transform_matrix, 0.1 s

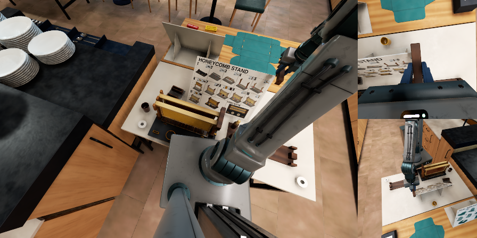R 494 -250 1127, 25 -7 -96, -26 -97 0, 20. Base. Head 8 66. Camera -17 158 1600, 40 6 -91, 14 -99 0
matrix: 0.932 -0.257 0.254 0.494 -0.248 -0.966 -0.069 -0.250 0.264 0.001 -0.965 1.127; gripper: 0.020
base: 0.000 0.000 0.000
head: 0.139 1.150

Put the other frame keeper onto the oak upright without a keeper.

matrix: 0.933 -0.256 0.253 0.501 -0.248 -0.967 -0.065 -0.195 0.261 -0.002 -0.965 1.140; gripper: 0.012
head: 0.137 1.148
